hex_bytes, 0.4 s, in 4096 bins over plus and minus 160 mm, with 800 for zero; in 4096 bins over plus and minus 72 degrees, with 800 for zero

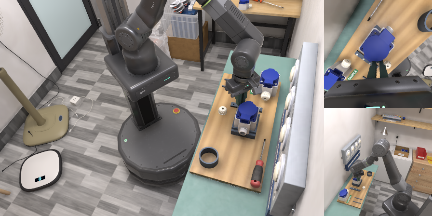R 176 826 679, 0 100 0, -92 0 -40, 8. Base. Camera 1750, -11 77 63, 99 15 0

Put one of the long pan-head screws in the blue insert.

800800800800800800CA9800800800
